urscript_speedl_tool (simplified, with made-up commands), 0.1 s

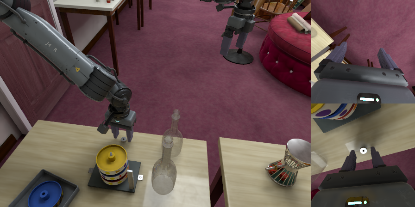R -104 592 456, 0 100 0, -96 0 29, 45. L 309 354 707, 0 100 0, 77 0 64, 94. Base. Camera 627, 2 68 73, 100 -3 0

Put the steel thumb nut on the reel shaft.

right: speedl(in_tool([-0.001, 0.005, 0.044, 0.00, 0.00, 0.00]), a=5)
right: rq_move(133)
left: speedl(in_tool([0.000, 0.000, 0.000, 0.00, 0.00, 0.00]), a=5)
left: rq_move(0)
set_base([0.000, 0.000, 0.00])
